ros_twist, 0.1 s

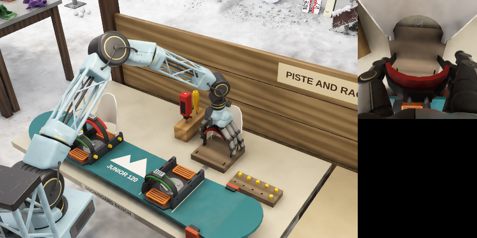R 738 -376 82, 0 0 -100, -28 -96 0, 136, tips 0 -81 177, 30 100 175, 0 79 179, -30 94 176. Base. Camera -652 -810 1239, 75 33 -58, 36 -93 -6

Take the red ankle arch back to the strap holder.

twist: {linear: {x: 0.005, y: 0.009, z: -0.010}, angular: {x: 0.00, y: 0.00, z: 0.00}}
gripper: {position: 0.121}
thumb: {thumb_x: 0.000, thumb_y: 0.000, thumb_z: 0.000}
index: {index_x: 0.000, index_y: 0.000, index_z: 0.000}
middle: {middle_x: 0.000, middle_y: 0.000, middle_z: 0.000}
ring: {ring_x: 0.000, ring_y: 0.000, ring_z: 0.000}
cmd_vel: {linear: {x: 0.000, y: 0.000}, angular: {z: 0.00}}
